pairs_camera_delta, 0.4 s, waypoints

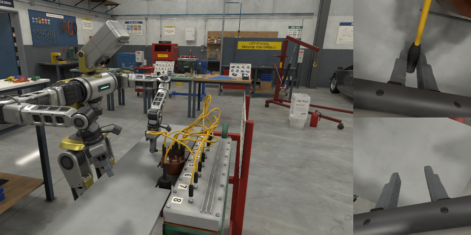R -236 184 889, 31 88 37, 32 28 -91, 40. L -132 183 1419, -4 95 29, -29 27 -92, 16. Base. Camera 610, 2 -96 -28

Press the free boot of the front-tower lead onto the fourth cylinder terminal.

R: position x=+0 y=+0 z=+0 | L: position x=-19 y=-72 z=+30 rotation rx=+0.5 ry=+3.5 rz=+2.5 grip=-16 | base forward=+0 left=+0 turn_left=+0.0
